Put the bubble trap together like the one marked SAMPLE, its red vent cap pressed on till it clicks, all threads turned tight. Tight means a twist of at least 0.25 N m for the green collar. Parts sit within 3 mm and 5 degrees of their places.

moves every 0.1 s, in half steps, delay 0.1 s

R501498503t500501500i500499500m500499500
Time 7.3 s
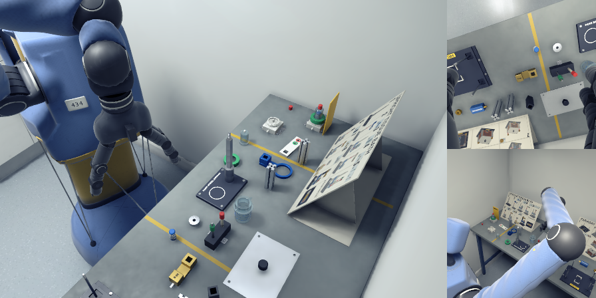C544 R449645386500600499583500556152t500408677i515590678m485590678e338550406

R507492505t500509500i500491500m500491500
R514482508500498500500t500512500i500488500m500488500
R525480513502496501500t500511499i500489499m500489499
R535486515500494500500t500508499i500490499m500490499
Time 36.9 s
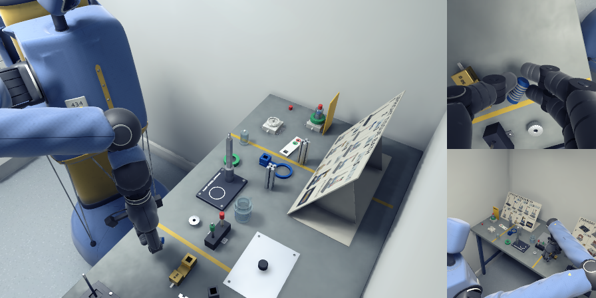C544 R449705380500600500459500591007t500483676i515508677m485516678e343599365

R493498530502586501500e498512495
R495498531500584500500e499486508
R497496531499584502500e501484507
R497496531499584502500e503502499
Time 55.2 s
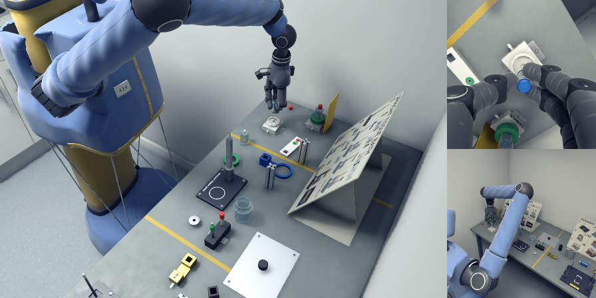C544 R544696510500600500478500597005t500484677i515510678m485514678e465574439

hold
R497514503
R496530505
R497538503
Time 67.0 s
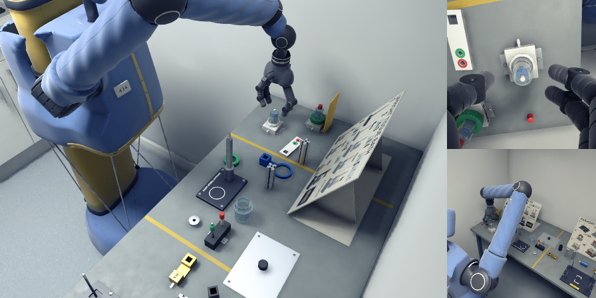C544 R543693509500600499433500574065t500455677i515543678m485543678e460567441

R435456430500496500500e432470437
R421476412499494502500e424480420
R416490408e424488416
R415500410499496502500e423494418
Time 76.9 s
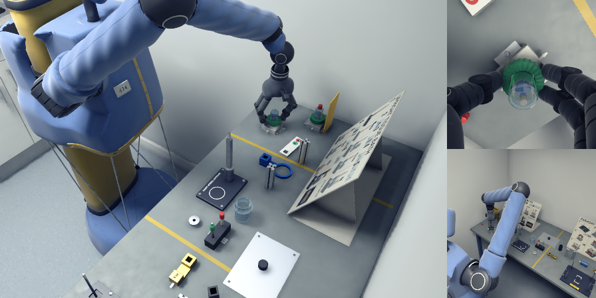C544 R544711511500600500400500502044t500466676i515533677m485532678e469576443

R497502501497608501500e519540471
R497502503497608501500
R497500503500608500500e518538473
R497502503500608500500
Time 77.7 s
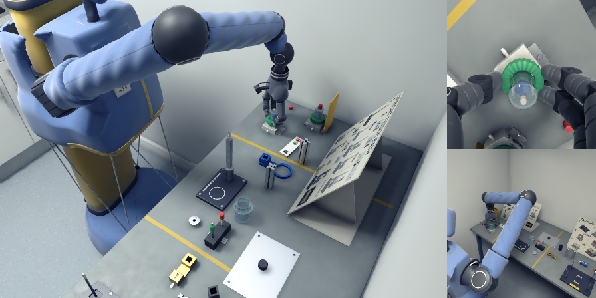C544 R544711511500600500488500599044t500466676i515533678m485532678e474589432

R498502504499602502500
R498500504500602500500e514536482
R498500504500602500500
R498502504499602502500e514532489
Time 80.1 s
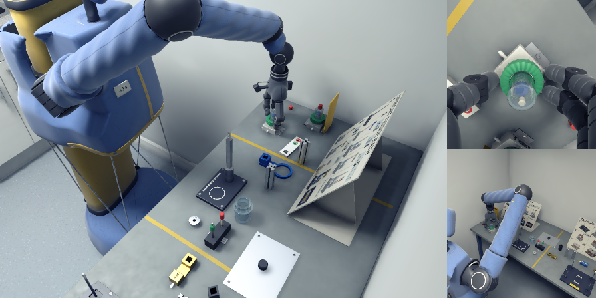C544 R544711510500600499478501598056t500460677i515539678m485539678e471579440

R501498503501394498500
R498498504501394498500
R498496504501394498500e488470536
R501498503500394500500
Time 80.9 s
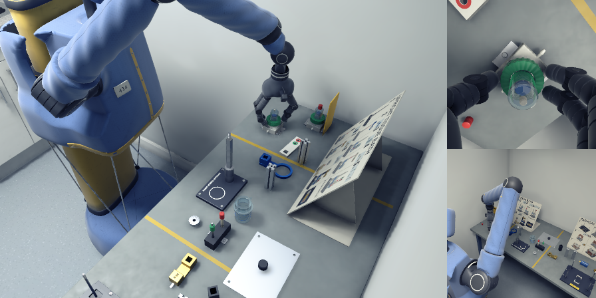C544 R544711511499600500402499482056t500460677i515539678m485539678e464566456

R498498504501388498500
R498498504501390498500e486478551
R498496504501390498500
R497496503500390500500
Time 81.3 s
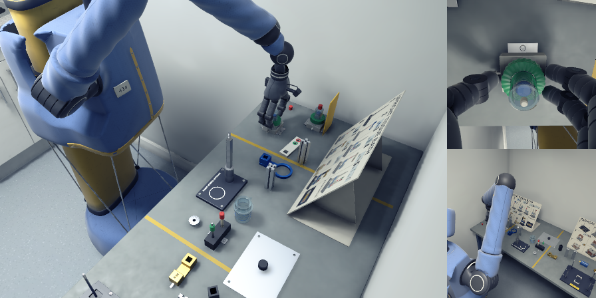C544 R544711511500600500445500417056t500460677i515539678m485539678e461559467

R499498502502388501500e491484555
R499498502502388501500
R499498502501390498500
R497498501501404498500e498498519
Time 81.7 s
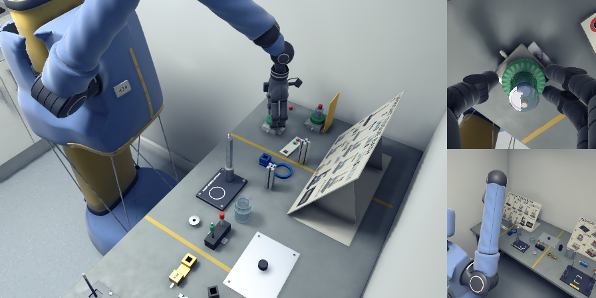C544 R544711511499600500522500402056t500460677i515539678m485539678e457555479

R497498501500422500500t500503500i500498500m500497500e509510475
R498498499502452501500t500505500i500496500m500495500e514514458
Rt500505500m500495500e514512464
Rt500505500i500496500m500495500e511512474
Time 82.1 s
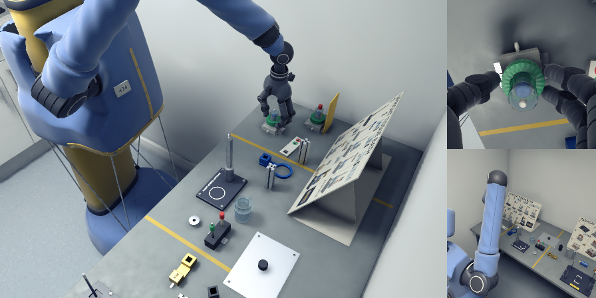C544 R544711511500600500565500424051t500463677i515536678m485536678e457555478

R498496504498502499500t500501500i500496500m500495500e512514473
R498498504498522499500t500499500i500496500m500499500e517520457
R499498502500550500500t500505499m500496499
R499498502500578500500t500512497i500492498m500491497
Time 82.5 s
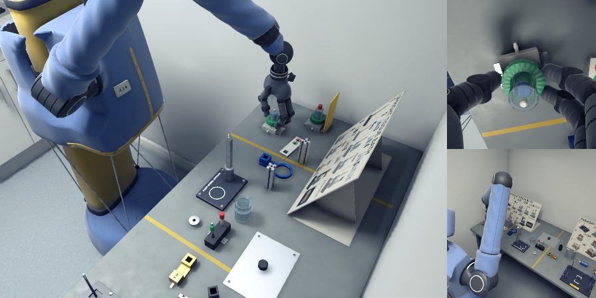C544 R544711511500600500551500414048t500464677i515534678m485535678e460558468

R498498504499596502500t500519495i500488497m500486496
R501498503497606501500t500517495
R501498503497608501500t500517495i500487497m500486497e521532457
R499498502498606499500
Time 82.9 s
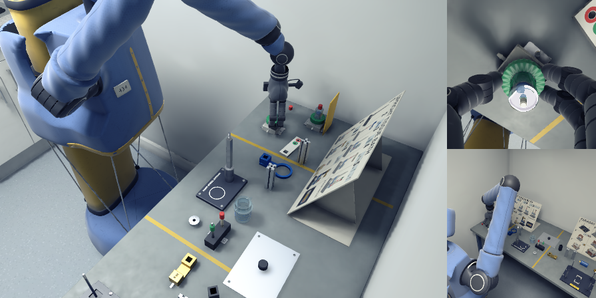C544 R544711511500600500481500402045t500466676i515533678m485533678e463564458

R499498502498606499500
R499498502499608502500e520534461
R499498502499608502500
R499498502497606501500
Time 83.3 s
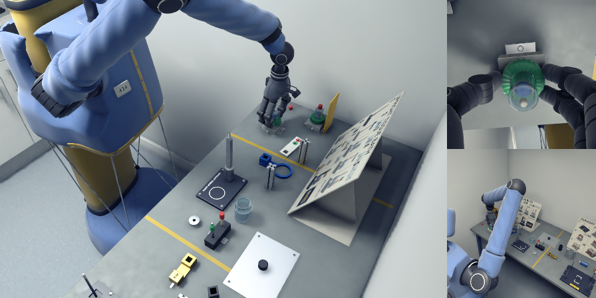C544 R544711511500600500424500435045t500466676i515533678m485533678e466569451

R497498501498606499500
R497496501498608499500e519536467
R497498501499608502500
R498498504499606502500e518538473
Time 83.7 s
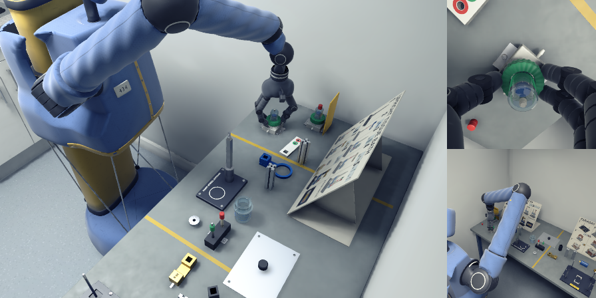C544 R544711511500600500400500507045t500466676i515533678m485533678e469576443

R499498502499606502500
R498496504497606501500
R498498504499606502500e517536477
R497498503499604502500
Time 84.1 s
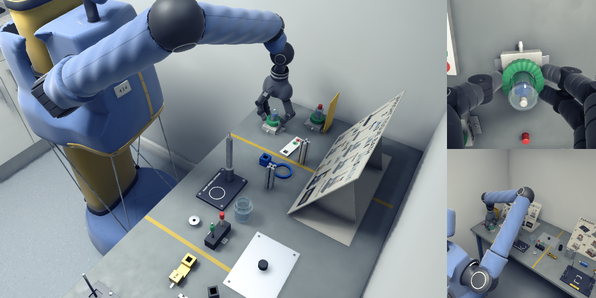C544 R544711511500600500433500574045t500466676i515533678m485533678e472584436

R497496503499602502500
R498498504497602501500e516538479
R498498504498602499500
R498498504498602499500e514534482
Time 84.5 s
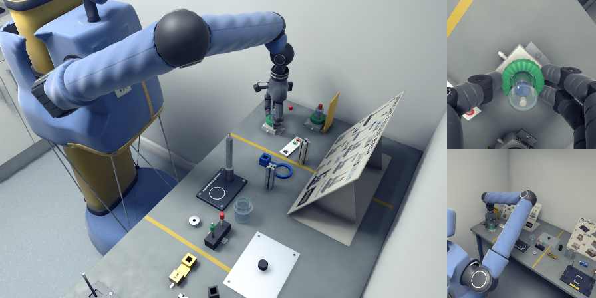C544 R544711511500600500510500600045t500466676i515533678m485533678e476592431

R498498504500602500500
R498498504499602502500e513534486
R498498504499602502500
R498498504497602501500e512532488
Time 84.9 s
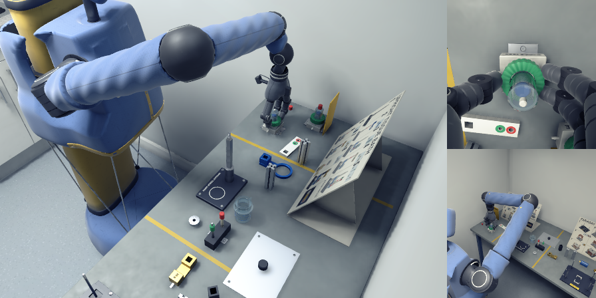C544 R544711511500600500567500574044t500466676i515533678m485533678e477597428

R498498504498598499500t500512497i500491498m500491498e509520491
R500496504500586500500t500504499i500497499m500497499e497486507
R500496504500568500500t500499500i500501500m500501500e487458520
R499496502500540500500t500498500i500503500m500502500e487464518
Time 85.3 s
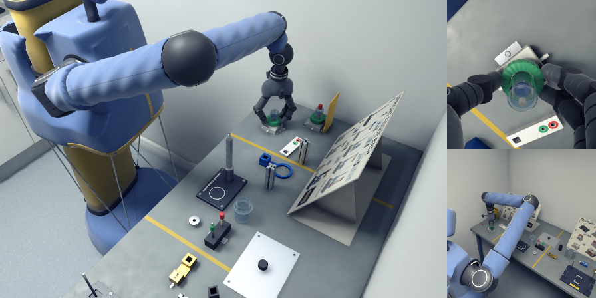C544 R544711511500600500599500517046t500464677i515533678m485533678e478600427

Rt500497500i500504500m500504500
R499498502500502500500t500497500i500504500m500504500
Rt500497500
R499498502500494500500i500502500m500502500
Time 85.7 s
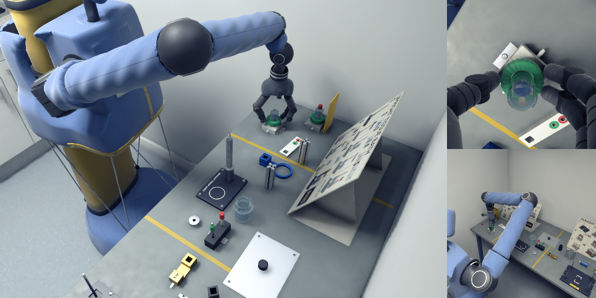C544 R544711511500600500600500505053t500461677i515537678m485537678e477595429

R499498502500470500500
R499498502500442500500m500501500
R498498504500418500500e493476516
R499498502500406500500
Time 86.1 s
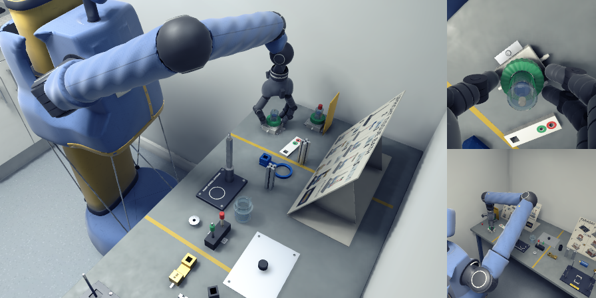C544 R544711511499600500591501541056t500460677i515538678m485539678e476592431

R499496502501400498500e488468521
R500498500501398498500
R499498502501398498500e488468523
R499498502502398501500
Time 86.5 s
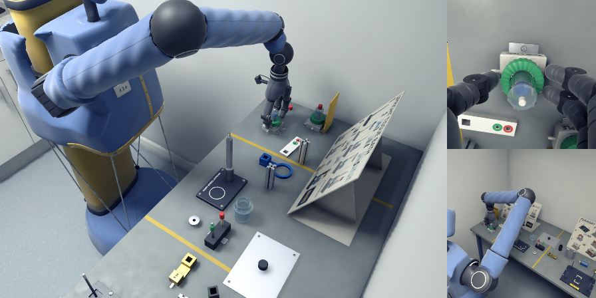C544 R544711511500600500549500587056t500460677i515538678m485539678e473586434

R501498503500396500500e490468528
R501498503500396500500
R500496504500394500500e488468532
R499498502502394501500e485468533
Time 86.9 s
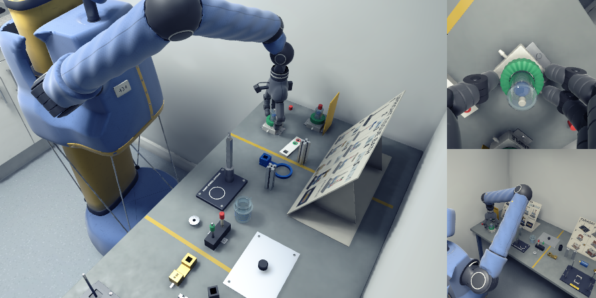C544 R544711511500600499477500597056t500460677i515538678m485539678e471579440

R499498502501394498500
R500498504501394498500
R500496504503392499500e487470538
R501498503502392501500
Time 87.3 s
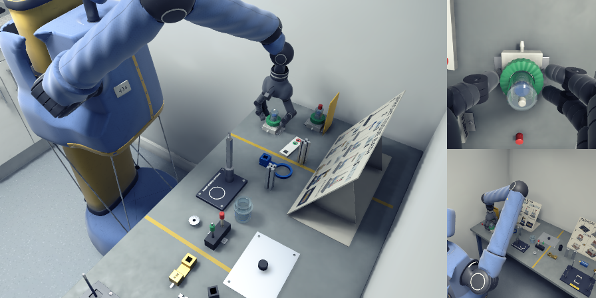C544 R544711511500600500415500553056t500460677i515538678m485539678e468572447

R499496502500394500500
R498498504501394498500e488472543
R498498504501392498500
R498498504501392498500
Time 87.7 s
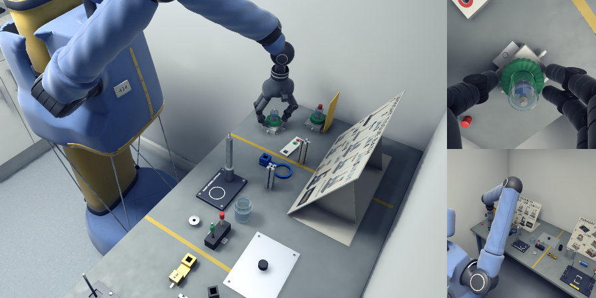C544 R544711511500600500402500479056t500460677i515538678m485539678e464565456

R498498504502394501500e488478547
R499498502502392501500
R498496504501390498500
R497498503501388498500e487480553
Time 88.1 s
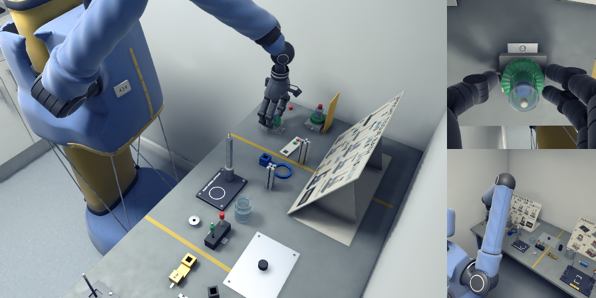C544 R544711511499600500446499416056t500460677i515539678m485539678e461560467

R497498503502388501500
R499498502502388501500e489486559
R499498502503390499500
R499496502501404498500e497498516
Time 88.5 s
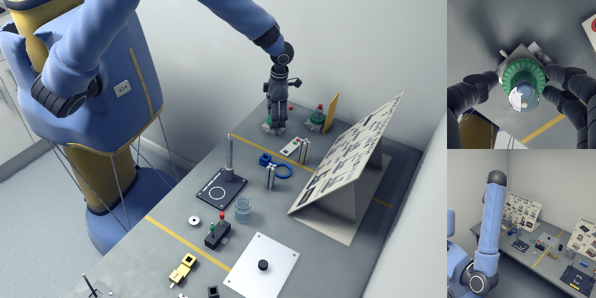C544 R544711511499600500523500403056t500460677i515539678m485539678e458555479

R497498501501424498500t500503500i500497500m500497500e510510472
R500498500500456500500t500505500i500495500m500495500e515514456
R498498499500482500500t500505500m500495500e514514464
Rt500505500i500495500m500495500e510512474
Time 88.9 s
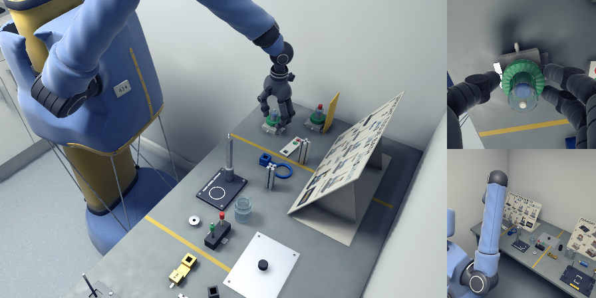C544 R544711511500600500564500424049t500463677i515535678m485535678e458556476

R498498504500504500500t500500499i500495500m500495500e512514473
R498498504500526500500t500502499i500498499m500498499e519520458
R499498502500552500500t500509498i500494498m500493498
R499498502499580502500t500515497i500490498m500488497
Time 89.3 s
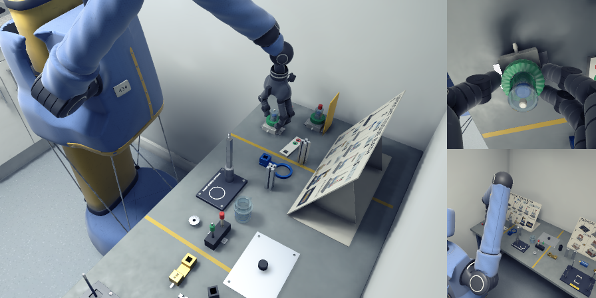C544 R544711511500600500550500413047t500465676i515534678m485534678e460558468

R498498504497598501500t500517496i500488497m500486497
R499498502497606501500i500487497
R499498502498606499500t500516496m500486497
R499498502498608499500e519532456
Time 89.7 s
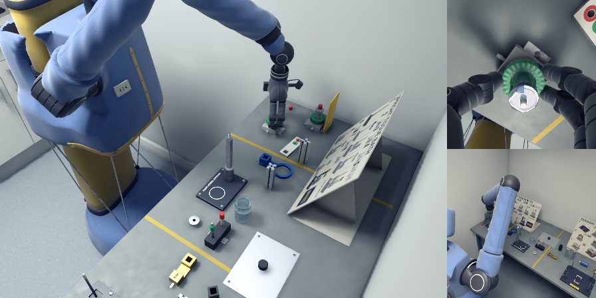C544 R544711511500600500480500402044t500466676i515533678m485533678e464564457

R499498502497608501500i500487497
R499498502499606502500
R498498504499606502500e519536462
R497498501497608501500
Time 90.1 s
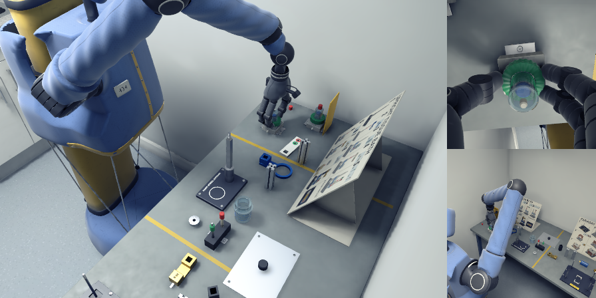C544 R544711511500600500423500436044t500466676i515533678m485533678e466569450

R497498503497608501500
R498498504497606501500e521538468
R498498504499606502500
R498498504497606501500e518536473
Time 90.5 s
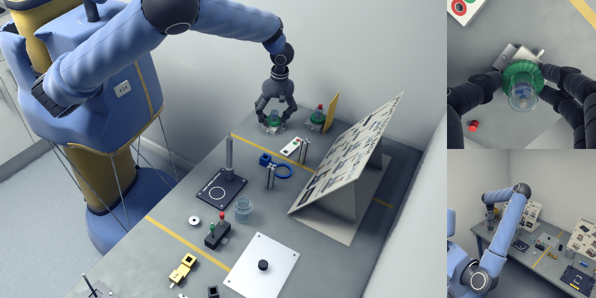C544 R544711511500600500400500508044t500466676i515532678m485533678e469576442

R498498504499608502500
R498498504499606502500e518538475
R498498504499604502500
R498498504499604502500e517536481
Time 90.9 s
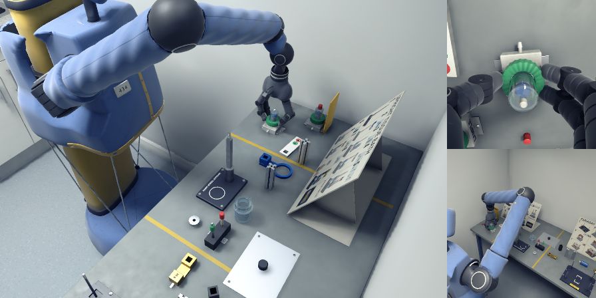C544 R544711510500600500441500581044t500466676i515532678m485533678e473586435

R498498504499602502500
R498498504500602500500
R498498504500602500500e515538480
R498498504499602502500
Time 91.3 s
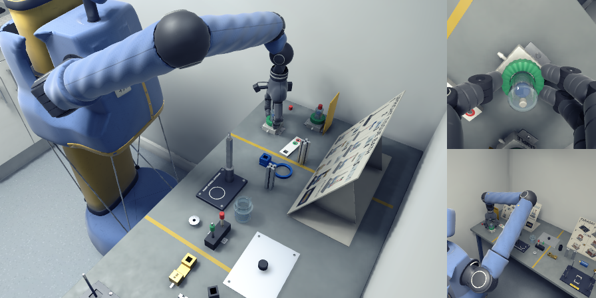C544 R544711510500600500502500600044t500466676i515532678m485533678e475591431

R500498504499602502500e515534487
R501498503500602500500
R499498502498602499500
R499498502498602499500e512534488
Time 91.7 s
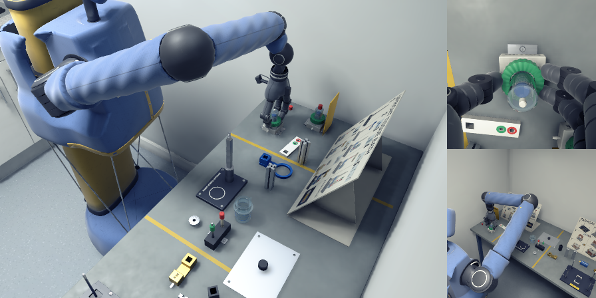C544 R543711511500600500575500566044t500466676i515532678m485533678e478600427

R499498502500598500500t500511497i500492498m500491498e507516494
R501498503500586500500t500503500i500498500m500498500e494480508
R499498502500566500500t500499500i500501500m500501500e487458520
R499498502500536500500t500498500i500503500m500503500
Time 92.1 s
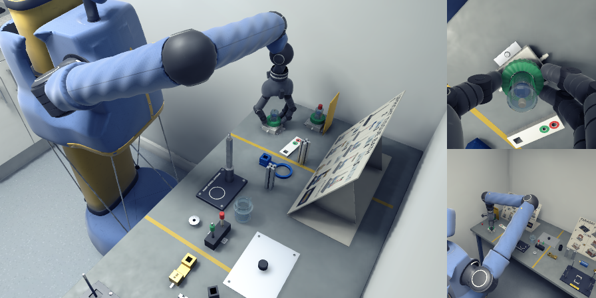C544 R544711511500600500599500515046t500465677i515533678m485533678e479600427

R499498502500512500500t500497500i500504500m500504500
Rt500496500i500505500m500505500
Rt500496500m500504500
Rt500498500m500502500
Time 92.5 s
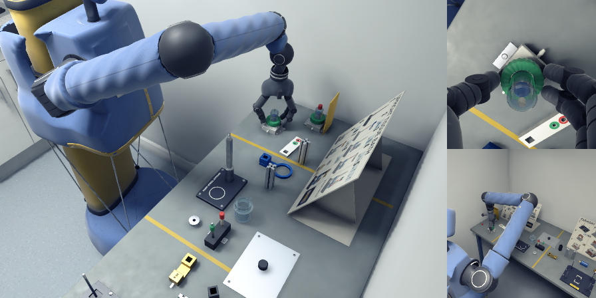C544 R544711511500600500600500505054t500461677i515537678m485538678e477596429

R498498504500492500500i500501500e498494504
R499498502500468500500e497488507
R499498502500440500500
R499498502500418500500e492478514
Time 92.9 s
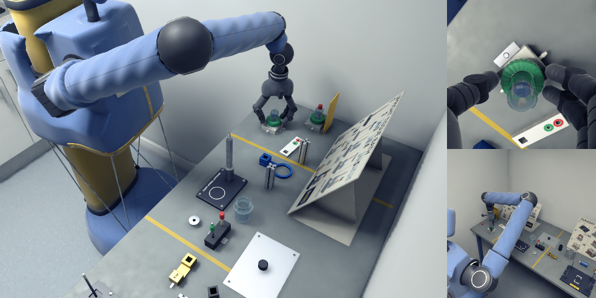C544 R544711511499600500596501527057t500460677i515539678m485539678e476593430

R499498502501404498500
R499496502501400498500e487468518
R500498500500398500500
R499498502500396500500e489468526
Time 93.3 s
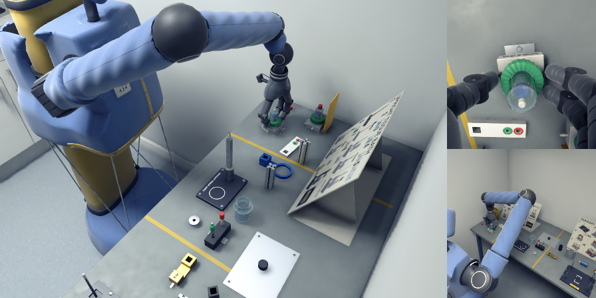C544 R544711511500600499556501583057t500460677i515539678m485539678e474586435

R501498503502394501500
R499496502502394501500e486466527
R501498503501394498500
R498498504501394498500e486466531
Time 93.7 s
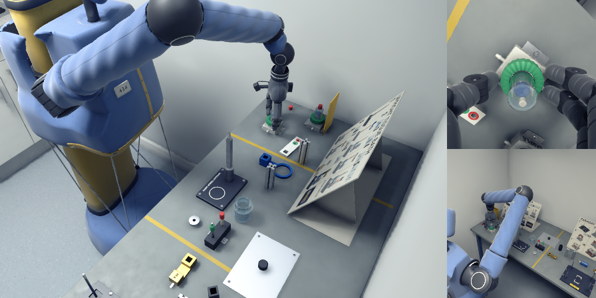C544 R544711511500600500483500598057t500460677i515539678m485539678e471579440

R499498502500394500500
R501496503500392500500e486468536
R501498503503392499500
R500498504503394499500e486470536
